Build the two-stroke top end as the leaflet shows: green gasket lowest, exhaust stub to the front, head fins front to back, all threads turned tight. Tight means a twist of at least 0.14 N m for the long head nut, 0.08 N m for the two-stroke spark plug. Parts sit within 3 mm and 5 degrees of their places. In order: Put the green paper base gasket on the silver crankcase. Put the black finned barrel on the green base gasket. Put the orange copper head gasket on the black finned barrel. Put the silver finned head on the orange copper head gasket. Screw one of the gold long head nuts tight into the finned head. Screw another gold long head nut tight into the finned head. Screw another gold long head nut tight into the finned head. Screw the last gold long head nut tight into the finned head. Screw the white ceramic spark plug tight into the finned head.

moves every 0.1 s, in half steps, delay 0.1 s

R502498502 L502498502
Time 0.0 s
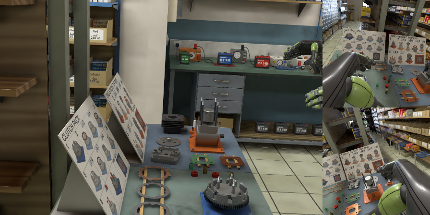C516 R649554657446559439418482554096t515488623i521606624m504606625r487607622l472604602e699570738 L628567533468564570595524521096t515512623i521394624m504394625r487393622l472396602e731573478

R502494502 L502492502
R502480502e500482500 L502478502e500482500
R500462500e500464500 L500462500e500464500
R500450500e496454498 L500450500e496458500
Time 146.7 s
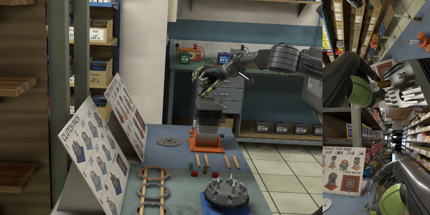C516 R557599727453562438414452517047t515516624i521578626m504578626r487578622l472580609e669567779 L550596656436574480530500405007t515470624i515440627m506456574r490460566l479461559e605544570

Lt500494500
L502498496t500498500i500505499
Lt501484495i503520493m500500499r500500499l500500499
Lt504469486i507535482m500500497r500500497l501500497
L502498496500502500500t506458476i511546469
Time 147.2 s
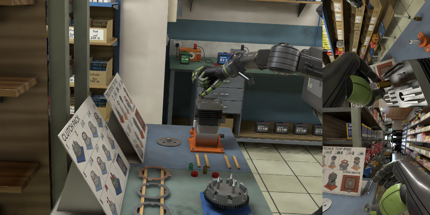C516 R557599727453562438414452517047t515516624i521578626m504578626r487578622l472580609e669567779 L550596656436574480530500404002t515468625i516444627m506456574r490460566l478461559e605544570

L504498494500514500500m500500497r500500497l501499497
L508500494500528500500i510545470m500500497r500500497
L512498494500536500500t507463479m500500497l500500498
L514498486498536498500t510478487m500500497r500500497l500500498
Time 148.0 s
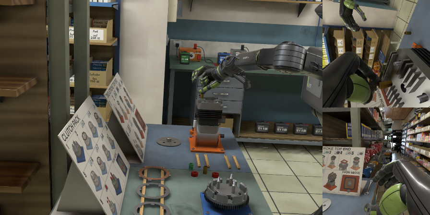C516 R556599727453562438414452517047t515516624i521578626m504578626r487578622l472580609e670567779 L549596657433574506490499401000t509447616i517451625m506455566r490459558l479459553e608541563

L510500486500504498500m500500497r500499499l500499499
Ll500499499
Lt510483491i508538475m500500497r499499498l500499498
L504496496500500500500t508490494i507531482m500499497r499499498
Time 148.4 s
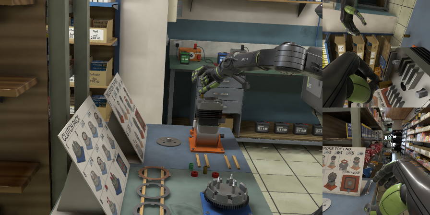C516 R556599727453562438414452517047t515516624i521578626m504578626r487578622l472580609e670567779 L549596657433574510486500401000t509447616i517451625m506455563r490458557l478458551e609542561

Lt507497498i505524488r500499498l500499498
L506498492t506504501i503514494m500499498r500499498l500499498
Lt506511504i503504499m500499498r500499498
Lt506512504i503502500m500501501r500499500l500500501
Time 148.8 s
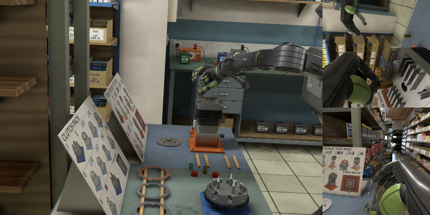C516 R557599727453562438414452517047t515516624i521578626m504578626r487578622l472580609e670567779 L548595657433574510486500401000t508452618i517452625m506453560r490457554l478457548e608542562

L504498498500500500500t505510503m500502504r500500503l501502503
L504500498m500502506r500501505l501502504
Lt503503501i499505498m500501505r500501504l501502504
Lm500501503r500501503l501501503
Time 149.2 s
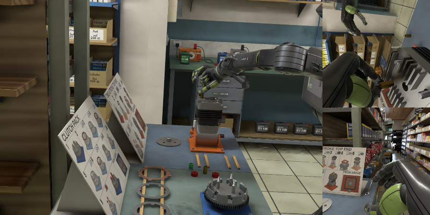C516 R557599726453562438414452517047t515516624i521578626m504578626r487578622l472580609e669567779 L548595657433573510486500401000t511461620i520450625m506456565r490458557l478459552e608542563

Lt504501502i499505498m500500502
L502498498
Lm500500501r500500501l500500501
Li499504499
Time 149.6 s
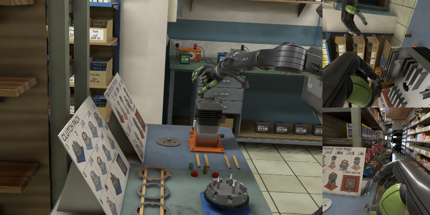C516 R557599727453562438414452517047t515516624i521578626m504578626r487578622l472580609e669567779 L548595658433574510486500401000t511462622i519452625m506456567r490458560l479460554e608542563

hold
L502498498t503499501
hold
Lt503499500
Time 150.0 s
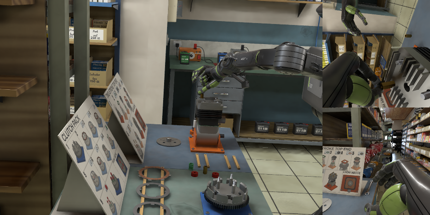C516 R557599727453562438414452517047t515516624i521578626m504578626r487578622l472580609e669567779 L548595658433574510486500401000t512462623i518454624m506456568r490458560l478460555e608542563

Li501502499
Lt502499499
Lt502500500i501500500m500500501
Lt501505500i499492502m500500503r500500502l500500502
Lt501510501i498478504m500500505r500500503
Lt501511501i498479502m500500505r499500503
Lt502509501i498483501l500500502
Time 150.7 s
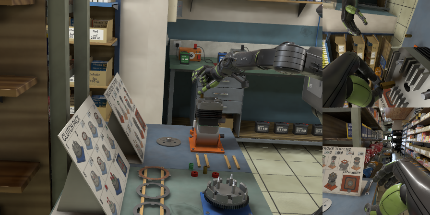C516 R557599727453562438414452517047t515516624i521578626m504578626r487578622l472580609e669567779 L548595658433574510486500401000t512467623i518448626m506456571r490458562l478460556e608542563

Lt501504500i499494498r500500502
Lt501500500
Li499500499r500501501
Lr500501501l501501501
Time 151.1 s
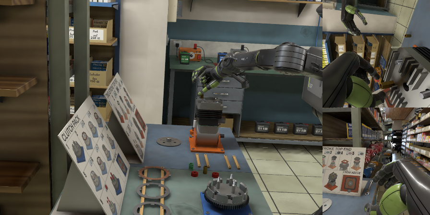C516 R557599727453562438414452517047t515516624i521578626m504578626r487578622l472580609e669567779 L548595658433574510486500401015t514475623i516433626m506456574r490458565l478460558e608542563

Lt500499501
hold
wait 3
L508494492t500501500i499498500
L512492486500496498500
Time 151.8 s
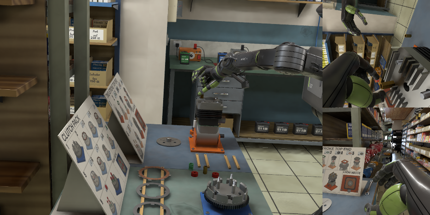C516 R557599727453562438414452517047t515516624i521578626m504578626r487578622l472580609e669567779 L548595658433574510486500401013t515473624i515433626m506456574r490459566l479461559e608542563

L514492486500490498500
L514494492498484500500
L512496494498480500500e502484508
L512498496500478500500e500492506
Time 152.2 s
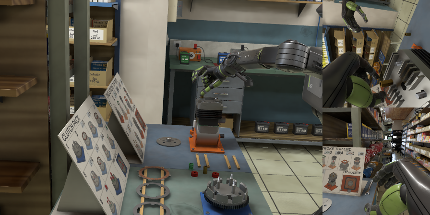C516 R557599727453562438414452517047t515516624i521578626m504578626r487578622l472580609e669567779 L550594655433574505493500400015t515474624i515431626m506456574r490459566l479461559e609540562

L510498496500476500500e496502508
L504498498500472500500e492504516
L502498502500472502500
L502496502500472502500
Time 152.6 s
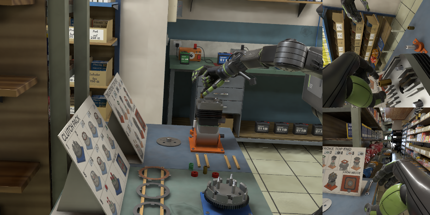C516 R557599727453562438414452517047t515516624i521578626m504578626r487578622l472580609e669567779 L552594655434574491513500401015t515474624i515431626m506456574r490459566l479461559e608539564

L502496502500470500500
L502498502500468500500
L500498502500466500500
L500498502500464502500
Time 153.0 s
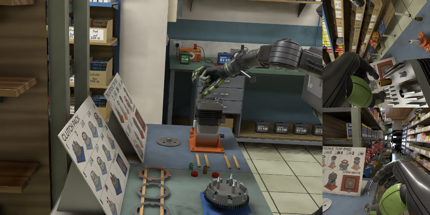C516 R557599727453562438414452517047t515516624i521578626m504578626r487578622l472580609e669567779 L552594655438574476535500406015t515474624i515431626m506456574r490459566l479461559e606540570

L500498502500462502500
L500498502500462500500
L500498502500464500500e494492556
L500498502498464500500
